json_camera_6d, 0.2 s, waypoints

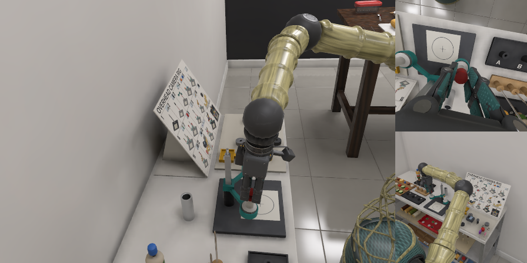R 140 152 839, 0 78 62, -28 60 -75, 26. Camera 1529, -8 -83 -55
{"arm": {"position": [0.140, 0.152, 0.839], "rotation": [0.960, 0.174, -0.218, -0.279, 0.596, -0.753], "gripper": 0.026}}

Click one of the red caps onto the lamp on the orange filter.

{"arm": {"position": [0.139, 0.153, 0.841], "rotation": [0.961, 0.164, -0.224, -0.278, 0.599, -0.751], "gripper": 0.015}}
